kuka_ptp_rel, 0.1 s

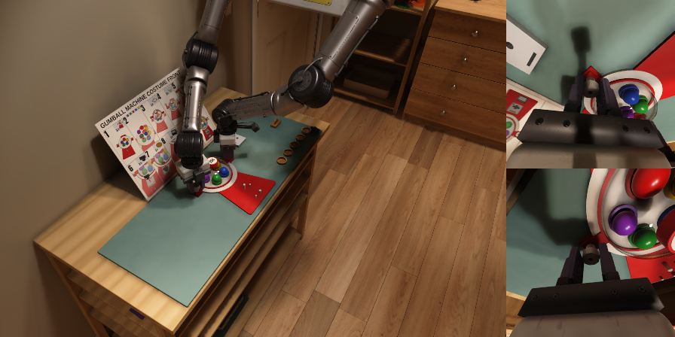R joints 27 9 -45 55 26 -71 147, 495 -133 51, 0 0 -100, -90 44 0, 28. L joints 41 -9 -111 60 49 -62 -147, 300 -131 49, 0 1 -100, 83 56 0, 24. Torso joints 699. Base. Camera 1185 494 999, -62 -37 -69, -51 86 0

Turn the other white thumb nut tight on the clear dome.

R: PTP_REL {A1 1.34, A2 1.13, A3 -3.79, A4 -0.20, A5 2.86, A6 1.04, A7 -8.52}
R: GRIP(39.0)
L: PTP_REL {A1 -0.89, A2 0.17, A3 1.63, A4 -0.06, A5 -1.70, A6 -1.02, A7 9.29}
L: GRIP(39.0)
